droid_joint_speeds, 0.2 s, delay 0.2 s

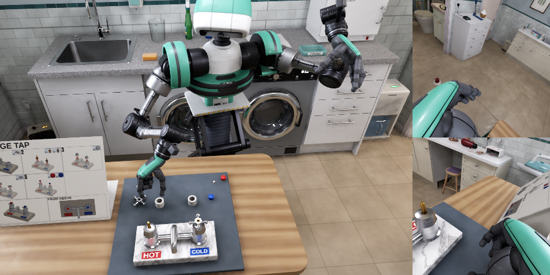R joints 17 40 -7 119 2 -108 103, 482 -397 103, 40 1 -92, 3 -100 0, 29, tips 15 16 124, 15 77 126, 7 43 74, -10 41 66, -22 40 59. L joints 84 41 -26 107 57 -107 102, 525 191 481, 43 -65 -63, -72 -66 19, 96, tips 15 12 123, 21 -106 124, 4 -106 125, -13 -107 122, -28 -104 102. Torso joints 289. Base. Camera 1210 -414 923, -75 22 -63, 28 96 -1

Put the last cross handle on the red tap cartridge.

[-0.60, 0.02, 0.44, 0.26, -0.02, 0.10, 0.09, 0.70, 0.000, 0.000, 0.000, 0.000, 0.000, 0.000, 0.000, 0.000, 0.000, 0.000, 0.000, 0.000, 0.005, -0.005, 0.005, 0.00, 0.00, 0.00, 0.00, 0.00, 0.00, 0.00, 0.00, 0.000, 0.000, 0.000, 0.000, 0.000, 0.000, 0.000, 0.000, 0.000, 0.000, 0.000, 0.000, 0.000, 0.000, 0.000, 0.000, 0.000, 0.000, 0.00]
